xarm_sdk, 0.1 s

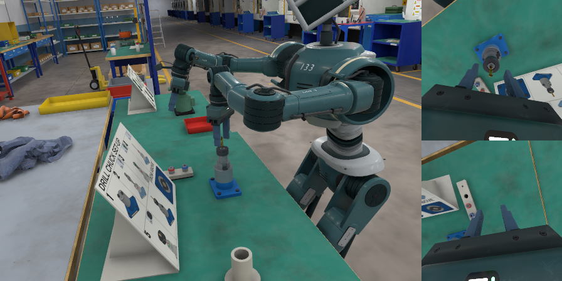R 518 -272 1043, 34 -4 -94, -9 -100 1, 40. L 384 0 990, 1 -2 -100, 63 78 -1, 56. Base. Camera 598 975 1406, -16 -91 -39, -98 21 -7
right.set_servo_cartesian([518.0, -272.3, 1042.9, 179.6, -20.2, -5.2])
right.set_gripper_position(306)
left.set_servo_cartesian([383.8, -0.4, 989.7, -179.7, 1.4, 140.9])
left.set_gripper_position(435)
base.move(0.0, 0.0, 0.0)

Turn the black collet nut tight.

right.set_servo_cartesian([518.2, -272.0, 1042.9, 179.6, -20.2, -5.2])
left.set_servo_cartesian([387.0, 13.5, 1018.9, -178.5, 5.8, 147.5])
base.move(-0.1, 0.1, 0.0)
